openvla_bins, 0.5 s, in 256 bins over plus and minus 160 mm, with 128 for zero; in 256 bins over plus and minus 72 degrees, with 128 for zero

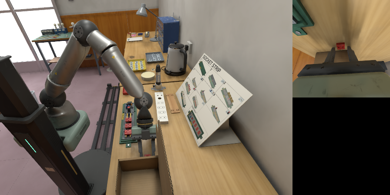R 5 238 617, 7 100 1, 100 -7 0, 39. Base. Camera 575, -6 -81 -58

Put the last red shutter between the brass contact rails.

128 131 130 128 128 128 48 128 128 128
